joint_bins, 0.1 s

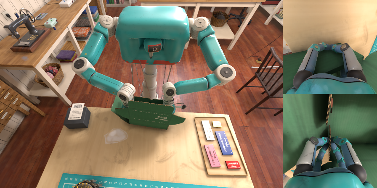R joints 69 32 -67 88 73 -88 23, 476 -104 970, 4 1 -100, 72 69 3, 7, tips 0 -11 122, 10 0 124, 0 9 122, -12 0 123. L joints 64 35 -78 103 -139 83 125, 486 127 929, 46 8 -89, 66 64 40, 14, tips 0 8 121, 7 0 120, 0 -20 121, -18 0 121. Torso joints 548. Base. Camera 831 6 1683, -58 -6 -81, -8 100 -2

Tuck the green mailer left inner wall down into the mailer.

131 131 131 133 132 123 131 71 128 119 128 137 128 127 128 137 128 119 128 127 125 133 130 131 130 119 124 0 128 128 128 128 128 128 128 128 128 128 128 128 128 128 128 128
